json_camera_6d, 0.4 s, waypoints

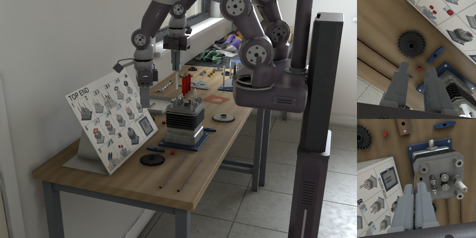R -7 -202 1645, 0 93 36, 94 12 -31, 6. L -115 -56 1450, 1 93 36, -17 -36 92, 26. Base. Camera 694, 0 -93 -36
{"right": {"position": [-0.007, -0.202, 1.645], "rotation": [0.338, -0.336, 0.879, 0.941, 0.124, -0.315], "gripper": 0.006}, "left": {"position": [-0.115, -0.056, 1.450], "rotation": [-0.986, 0.068, -0.154, -0.168, -0.358, 0.919], "gripper": 0.026}, "base": [0.000, 0.000, 0.000]}

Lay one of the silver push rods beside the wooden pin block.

{"right": {"position": [0.024, -0.193, 1.786], "rotation": [0.339, -0.342, 0.876, 0.941, 0.124, -0.316], "gripper": 0.000}, "left": {"position": [-0.115, -0.056, 1.451], "rotation": [-0.986, 0.067, -0.155, -0.168, -0.357, 0.919], "gripper": 0.025}, "base": [0.000, 0.000, 0.000]}
